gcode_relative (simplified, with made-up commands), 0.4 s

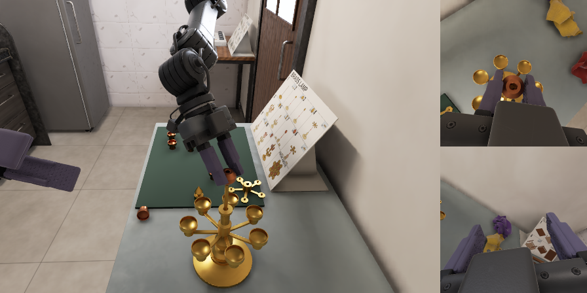R 398 -170 430, 89 42 -17, 38 -48 79, 94. L 462 96 269, 62 -17 -77, -27 -96 0, 32. Base. Camera 651 -263 597, -42 72 -55, 85 52 3

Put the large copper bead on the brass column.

T2 G91 G1 X0.2 Y-0.3 Z-51.4 A0.0 B0.0 C0.0 S22.2
